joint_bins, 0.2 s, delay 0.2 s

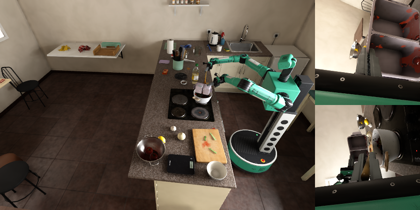R joints 99 54 -108 66 1 58 -8, 758 -329 224, 35 92 -20, 1 -22 -98, 8. L joints 116 5 -118 92 46 -100 -140, 722 56 270, 82 54 -21, -5 -29 -96, 2. Torso joints 630. Base. Camera 834 1632 1305, 21 -73 -65, -97 -25 -3

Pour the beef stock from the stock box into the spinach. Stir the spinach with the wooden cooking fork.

128 127 128 127 128 128 128 1 128 128 128 128 128 128 128 0 128 128 128 128
